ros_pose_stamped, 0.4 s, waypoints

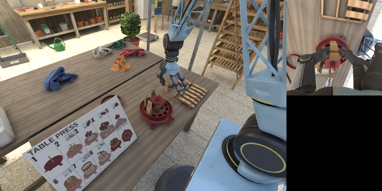R 525 -237 204, -3 -2 -100, -100 -3 3, 25, tips 0 -25 175, 30 121 160, 0 23 178, -30 118 163. Camera 219 372 744, 46 -55 -70, -76 -65 2
pose: {position: {x: 0.5252, y: -0.2368, z: 0.2037}, orientation: {x: 0.719, y: -0.695, z: -0.005, w: 0.016}}
gripper: {position: 0.0247}
thumb: {thumb_x: 0.0000, thumb_y: -0.0253, thumb_z: 0.1755}
index: {index_x: 0.0303, index_y: 0.1206, index_z: 0.1598}
middle: {middle_x: 0.0000, middle_y: 0.0227, middle_z: 0.1781}
ring: {ring_x: -0.0303, ring_y: 0.1179, ring_z: 0.1629}

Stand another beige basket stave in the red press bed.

pose: {position: {x: 0.5199, y: -0.2141, z: 0.1844}, orientation: {x: 0.695, y: -0.719, z: -0.013, w: 0.014}}
gripper: {position: 0.0213}
thumb: {thumb_x: 0.0000, thumb_y: -0.0240, thumb_z: 0.1759}
middle: {middle_x: 0.0000, middle_y: 0.0208, middle_z: 0.1774}
ring: {ring_x: -0.0303, ring_y: 0.1218, ring_z: 0.1593}
